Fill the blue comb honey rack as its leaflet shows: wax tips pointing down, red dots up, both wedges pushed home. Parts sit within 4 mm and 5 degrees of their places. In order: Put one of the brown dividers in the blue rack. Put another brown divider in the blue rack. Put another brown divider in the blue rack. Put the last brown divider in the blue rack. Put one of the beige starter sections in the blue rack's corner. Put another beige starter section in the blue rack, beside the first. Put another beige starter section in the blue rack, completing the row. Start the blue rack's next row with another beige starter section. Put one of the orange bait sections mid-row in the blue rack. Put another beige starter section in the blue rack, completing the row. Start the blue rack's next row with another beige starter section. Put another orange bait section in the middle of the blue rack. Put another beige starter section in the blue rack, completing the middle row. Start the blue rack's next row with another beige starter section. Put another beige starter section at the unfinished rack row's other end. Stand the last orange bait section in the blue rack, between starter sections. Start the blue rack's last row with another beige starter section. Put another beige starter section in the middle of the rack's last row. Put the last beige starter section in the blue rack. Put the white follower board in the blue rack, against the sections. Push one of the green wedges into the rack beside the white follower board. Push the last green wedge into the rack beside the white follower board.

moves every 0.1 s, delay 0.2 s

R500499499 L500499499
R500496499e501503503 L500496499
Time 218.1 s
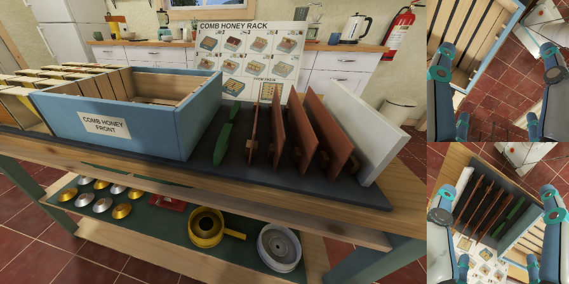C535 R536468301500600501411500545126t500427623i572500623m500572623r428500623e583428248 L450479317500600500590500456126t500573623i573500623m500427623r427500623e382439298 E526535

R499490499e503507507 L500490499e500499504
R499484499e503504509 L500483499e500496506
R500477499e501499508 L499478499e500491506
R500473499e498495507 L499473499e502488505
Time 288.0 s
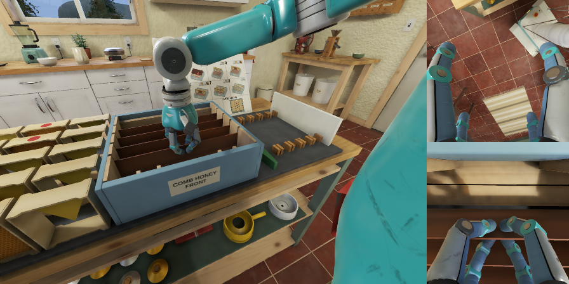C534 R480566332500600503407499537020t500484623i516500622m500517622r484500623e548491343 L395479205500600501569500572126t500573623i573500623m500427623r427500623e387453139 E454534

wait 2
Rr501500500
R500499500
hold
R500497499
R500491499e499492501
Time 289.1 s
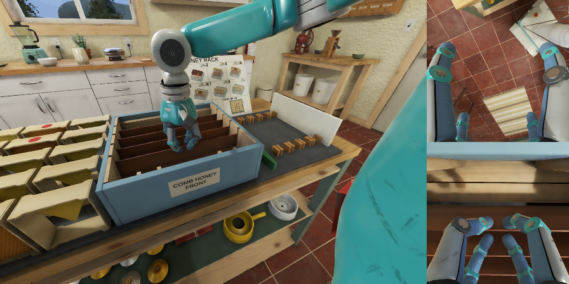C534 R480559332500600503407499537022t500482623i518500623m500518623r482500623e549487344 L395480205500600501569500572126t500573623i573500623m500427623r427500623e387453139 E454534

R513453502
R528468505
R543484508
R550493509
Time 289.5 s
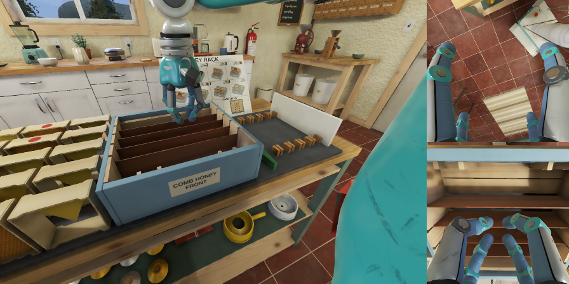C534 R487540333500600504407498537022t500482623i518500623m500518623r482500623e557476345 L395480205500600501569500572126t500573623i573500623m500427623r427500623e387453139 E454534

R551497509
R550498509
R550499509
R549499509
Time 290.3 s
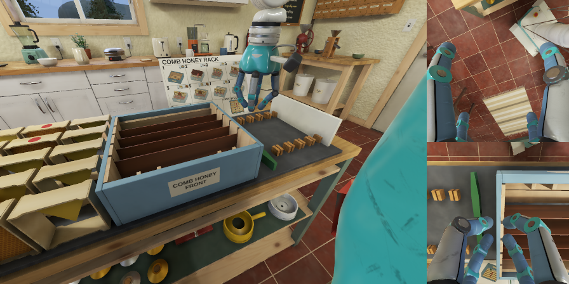C534 R528539341500600503407498537022t500482623i518500623m500518623r482500623e595460333 L395480205500600501569500572126t500573623i573500623m500427623r427500623e387453139 E454534

hold
R501499500
hold
B500500499
B500500496
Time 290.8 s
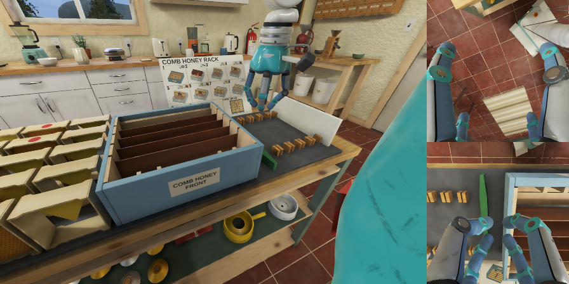C534 R531539341500600503407499537022t500482623i518500623m500518623r482500623e597459331 L395480205500600501569500572126t500573623i573500623m500427623r427500623e387453139 E454534

B499500489
B499500480
B499499473
B499499465
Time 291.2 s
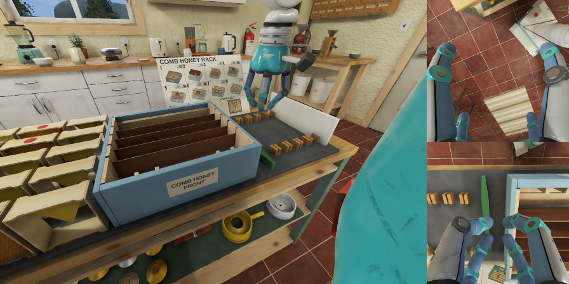C534 R531539341500600503407499537022t500482623i518500623m500518623r482500623e597459331 L395480205500600501569500572126t500573623i573500623m500427623r427500623e387453138 E454534

R501499500 L500499501 B498498458
B498497452
R501499499 B498496447
B498495440
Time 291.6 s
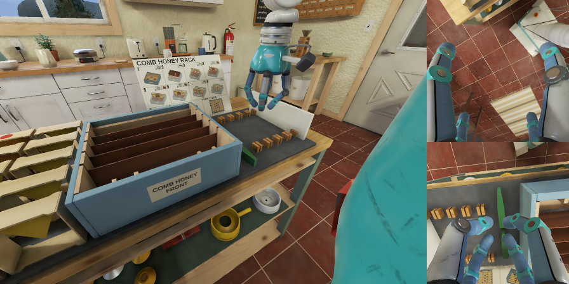C534 R531539341500600503407499537022t500482623i518500623m500518623r482500623e597459331 L395480206500600501569500572126t500573623i573500623m500427623r427500623e387453139 E454534

B498493435
L501499501 B498492429
R501499500 B497490424
L500499500 B497489421
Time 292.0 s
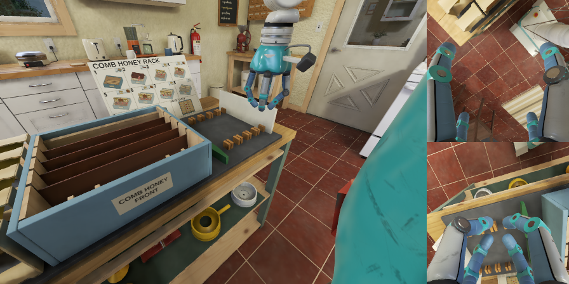C534 R531539341500600503407499537022t500482623i518500623m500518623r482500623e597459331 L395480206500600501569500572126t500573623i573500623m500427623r427500623e387453139 E454534

B497487418
B496484417
L500499501 B495483416
B496480413
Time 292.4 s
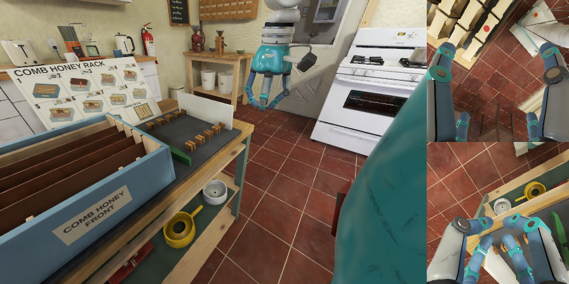C534 R531539341500600503407499537022t500482623i518500623m500518623r482500623e598459331 L395480206500600500569500572126t500573623i573500623m500427623r427500623e387453139 E454534

B497478413
R500499501500501500500 B498476414
B499474414
B500472415
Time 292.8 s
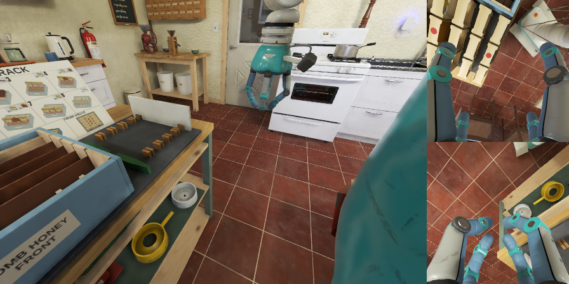C534 R531539341500600503407499538022t500482623i518500623m500518623r482500623e598459331 L395480206500600500569500572126t500573623i573500623m500427623r427500623e386453139 E454534

B501470421
R500500501 B502468429
B502467437
L501499499 B502465451
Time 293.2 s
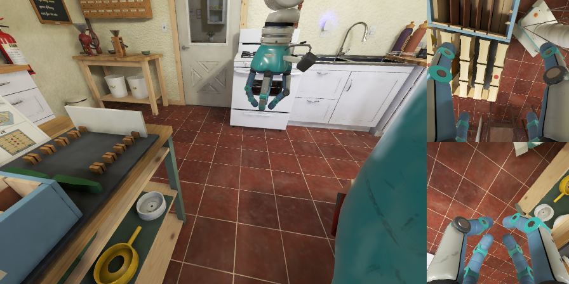C534 R531539341500600503408499538022t500482623i518500623m500518623r482500623e598459331 L395480206500600501569500572126t500573623i573500623m500427623r427500623e386453139 E454534

B502463458
R500499500 B501462458
B500461465
B500460467
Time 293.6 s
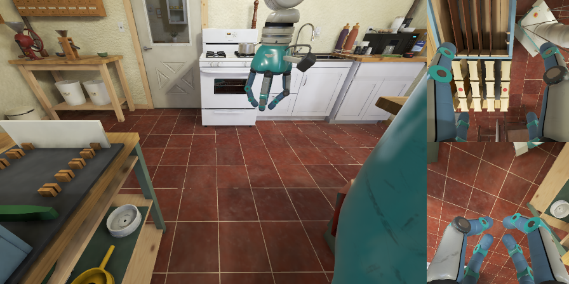C534 R531539342500600503408499538022t500482623i518500623m500518623r482500623e598459331 L395480206500600501569500572126t500573623i573500623m500427623r427500623e386453139 E454534

B500459470
R500499500500499500500 L500499500 B500458482
B500457490
hold
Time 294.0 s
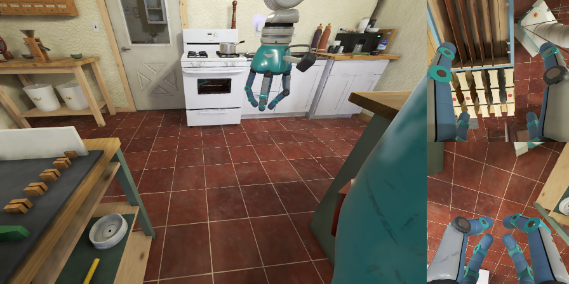C534 R531539341500600503407499538022t500482623i518500623m500518623r482500623e598459330 L395480206500600500569500572126t500573623i573500623m500427623r427500623e387453139 E454534

R501498499
hold
L500499500
hold
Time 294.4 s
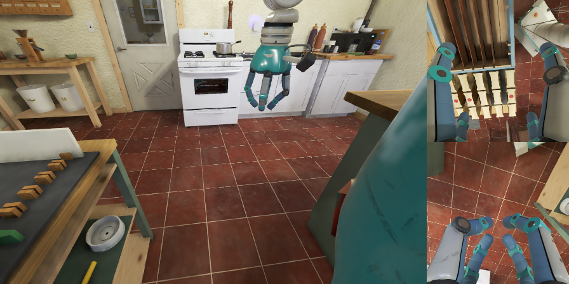C534 R531539342500600503407499537022t500482623i518500623m500518623r482500623e597459331 L395480206500600501569500572126t500573623i573500623m500427623r427500623e386453139 E454534

hold
B500500500
E510500
E531500
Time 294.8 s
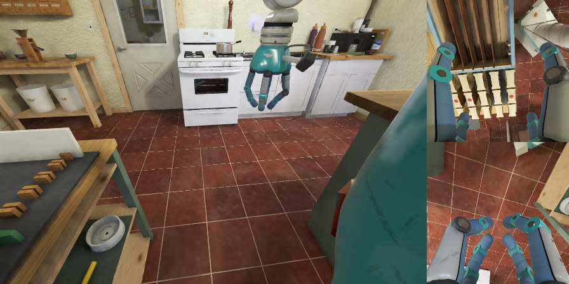C534 R531539342500600503407499537022t500482623i518500623m500518623r482500623e597459331 L395480206500600501569500572126t500573623i573500623m500427623r427500623e387453139 E454534

R502499499 L501499500 E560500
L501498500 E590500
R502499499 L500498501 E617500
L500499501 E639500
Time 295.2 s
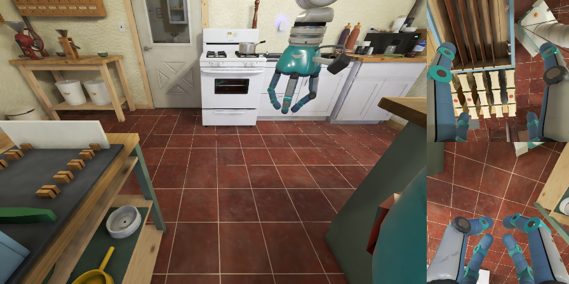C534 R556539332501600503417499556022t500482623i518500623m500518623r482500623e618459307 L394480229500600501583500556126t500573623i573500623m500427623r427500623e371453165 E467534

E653500
R500498499 E659500
L500499497 E657500
R499499501 L499499498 E646500
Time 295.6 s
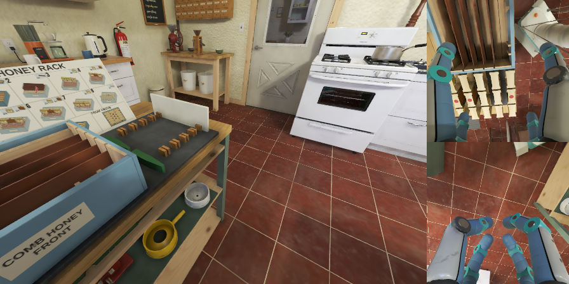C534 R609539277503600502467499595022t500482623i518500623m500518623r482500623e645459219 L418480291500600501600500495126t500573623i573500623m500427623r427500623e362453254 E503534

E629500
E604500
L499499499 E574500
E542500
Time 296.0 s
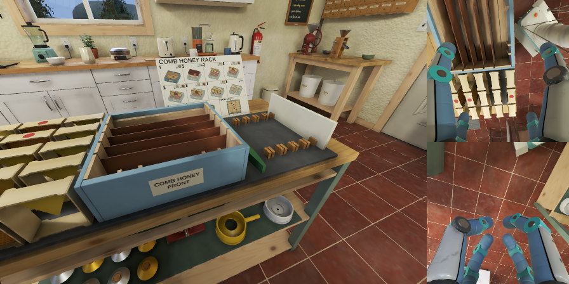C534 R620539206503600500526499597022t500482623i518500623m500518623r482500623e618459139 L469480325501600500580500440126t500573623i573500623m500427623r427500623e402453325 E537534

hold
hold
hold
hold
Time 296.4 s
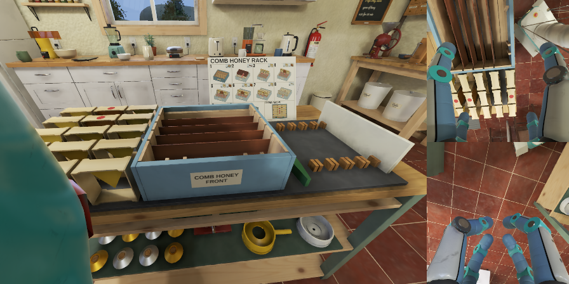C534 R617539189503600500540499592022t500482623i518500623m500518623r482500623e604459123 L484480328501600500570500429126t500573623i573500623m500427623r427500623e418453338 E546534

hold
hold
L496503504500497500500t500495500i495500500m500505500r505500500
L491509510500492500500t500488500i488500500m500512500r512500500
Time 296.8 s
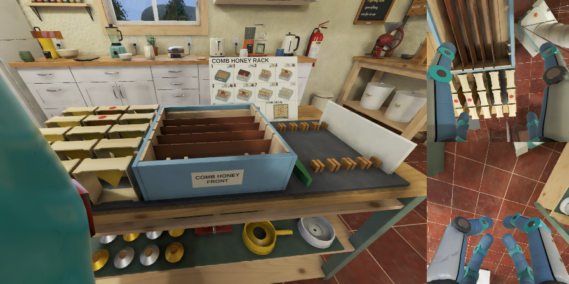C534 R617539189503600500540499592022t500482623i518500623m500518623r482500623e604459122 L484480328501600500570500429126t500573623i573500623m500427623r427500623e418453338 E546534

R499498500 L485515516500488500500t500488500i488500500m500512500r512500500
L482520521500485500500t500490500i489500500m500511500r511500500
L480522523500483500500t500493500i489500500m500511500r511500500
L480522523500482500500t500495500i489500500m500511500r511500500
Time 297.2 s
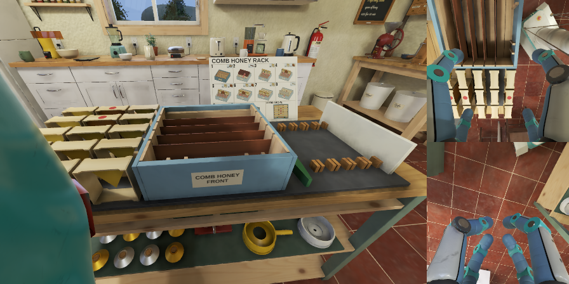C534 R617539189503600500540499592022t500482623i518500623m500518623r482500623e604459122 L479487335500600500581500442107t500560623i560500623m500440623r440500623e410453335 E546534

L481522523500482500500t500495500i489500500m500511500r511500500
L481523523501483500500t500495500i489500500m500511500r511500500
L480522523501483500500t500493500i490500500m500510500r510500500
L480522523500482500500t500492500i495500500m500505500r505500500
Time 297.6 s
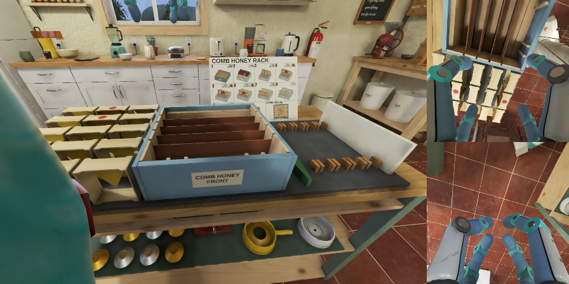C534 R617539189503600500540499592022t500482623i518500623m500518623r482500623e604459122 L471497345500600500594500466088t500554624i548500623m500452623r452500623e401452328 E546534

L481522522500483500500t500491500i496500500m500504500r504500500
L481523523500483500500t500499500i499500500m500501500r501500500
L480523523500482500500t500496500i487500498m500513498r513500498
L480522523501482500500i499500500m500501500r501500500
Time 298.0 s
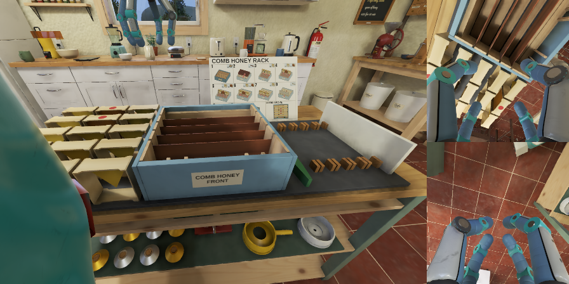C534 R617539189503600500540499592022t500482623i518500623m500518623r482500623e604459122 L462508356500600500600500492074t500545624i542500624m500458624r458500624e397450325 E546534

L481522523501483500500t500493499i491500499m500509499r509500499
L481522523500483500500t500497499i505500500m500495500r495500500
L480523523500483501500t500499500i504500500m500496500r496500500
L480523523500483501500
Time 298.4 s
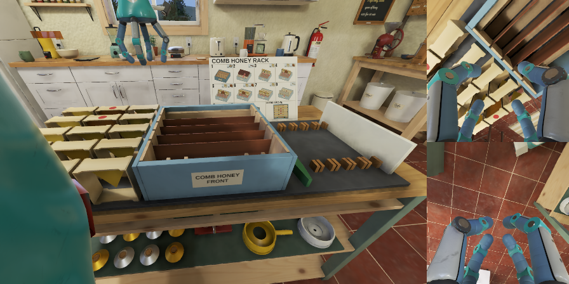C534 R616539189503600500540499592022t500482623i518500623m500518623r482500623e604459122 L453518366501600500598499519063t500541623i536500623m500464623r464500623e396451325 E546534

L481522523500483500500
L481522523501482500500
L481523522501483500500
L481522522500483500500
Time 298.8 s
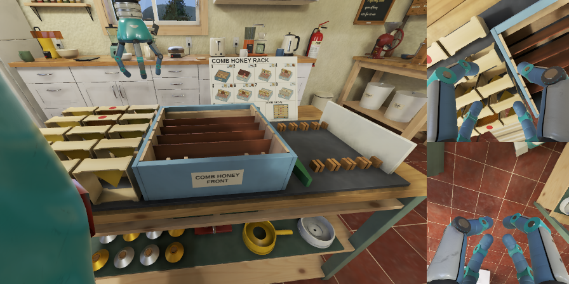C534 R617539189503600500540499592022t500482623i518500623m500518623r482500623e604459122 L445529377500600500589500545069t500541623i541500623m500459623r459500623e397455327 E546534

L481522523500483500500
L482521522501483500500
L485517517501483501500
L489514512500484501500
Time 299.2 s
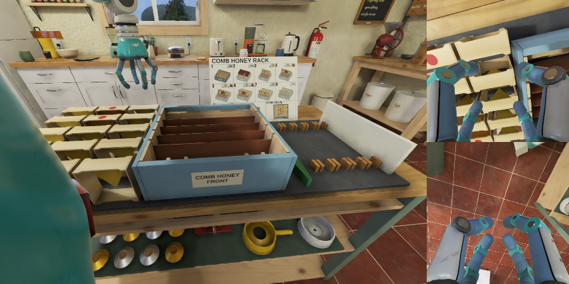C534 R617539189503600500540499592022t500482623i518500623m500518623r482500623e604459122 L437539387500600500575500567069t500541623i541500623m500459623r459500623e399462330 E546534

L491517510500491500500
L492522509e507511506
L494521506
L498516503
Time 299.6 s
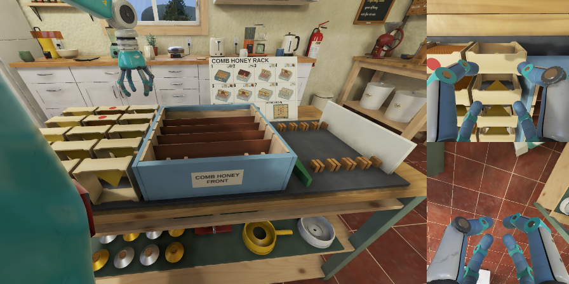C534 R617539189503600500540499592022t500482623i518500623m500518623r482500623e604459122 L432548392500600500564500577069t500541623i541500623m500459623r459500623e402468333 E546534

L499509500
L499502499
hold
hold
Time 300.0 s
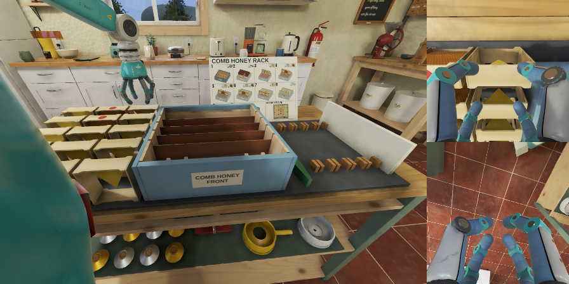C534 R616539189503600500540499592022t500482623i518500623m500518623r482500623e604459122 L432552393500600500564500577069t500541623i541500623m500459623r459500623e403470334 E546534

hold
hold
L500498500
L500497500
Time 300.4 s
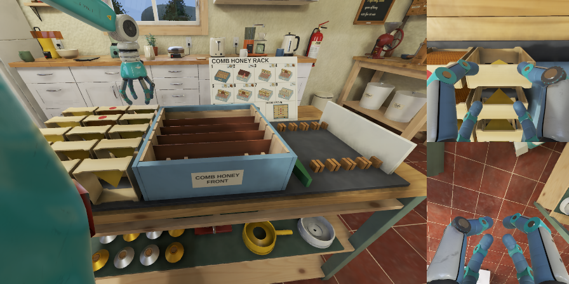C534 R616539189503600500540499592022t500482623i518500623m500518623r482500623e604459122 L432552393500600500564500577069t500541623i541500623m500459623r459500623e403470334 E546534

hold
hold
L499499499
hold
